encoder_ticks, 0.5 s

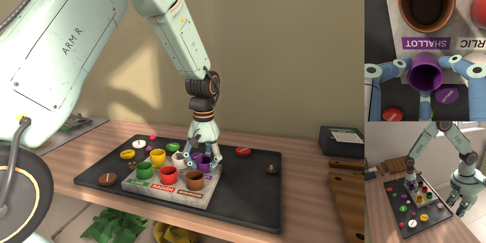R joints 12 31 105 3 37 -75, 467 -106 892, 1 0 -100, 49 87 0, 46, tips 0 -30 146, 27 15 146, -27 16 146. Torso joints 278. Base. Camera -128 -295 1267, 86 37 -35, 38 -92 -5
2189,2395,3237,2082,2469,1194,46,0,-30,146,27,15,146,-27,16,146,278,0,0,2048

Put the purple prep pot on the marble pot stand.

2189,2395,3237,2082,2469,1194,61,0,-39,146,34,20,146,-34,19,147,278,0,0,2048
